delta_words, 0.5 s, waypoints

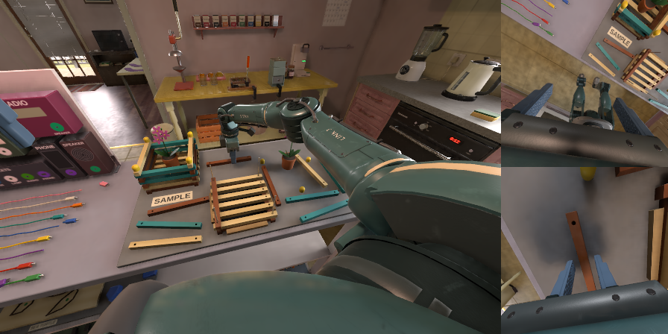R -79 474 568, 0 100 0, 23 0 -97, 36. L -322 106 137, 0 100 0, 85 0 52, 110. Base. Head -31 43. Camera 511, 0 68 73, 100 0 0

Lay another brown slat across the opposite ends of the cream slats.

R down 9 near 1 open 1 L right 0 B500500500 E499500
